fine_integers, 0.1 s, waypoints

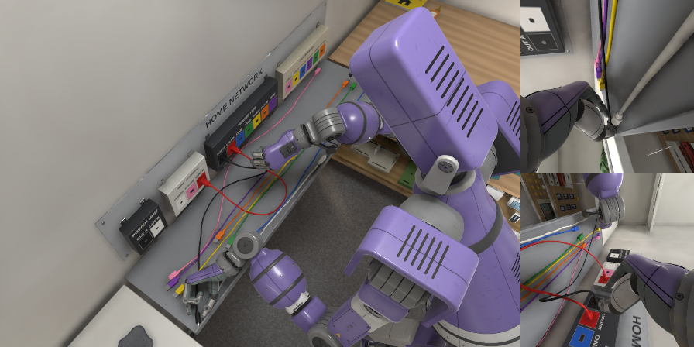R 524 6 166, 81 1 -59, -1 100 0, 9, tips 15 30 124, 16 64 125, 7 43 74, -10 40 66. L 440 403 11, -33 78 -53, -92 -38 1, 9, tips 16 -30 124, 15 -66 125, 6 -44 74, -10 -40 67. Base. Camera 100 543 1077, 35 -45 -82, -82 -58 -3
52414,553,16567,-54,22044,73,866,1492,2985,12410,1556,6370,12495,661,4332,7397,-992,4020,6575,44038,40294,1112,-19585,13172,10900,941,1560,-3031,12390,1525,-6570,12523,631,-4374,7439,-1015,-4016,6656,0,0,0

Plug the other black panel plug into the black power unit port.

52389,535,16603,33,21921,4,857,1523,2969,12410,1550,6359,12494,654,4350,7327,-996,3987,6505,43984,40366,1070,-19576,13170,10898,653,1459,-3220,12466,1525,-6170,12523,606,-4372,7423,-989,-4022,6567,-23,-8,-3
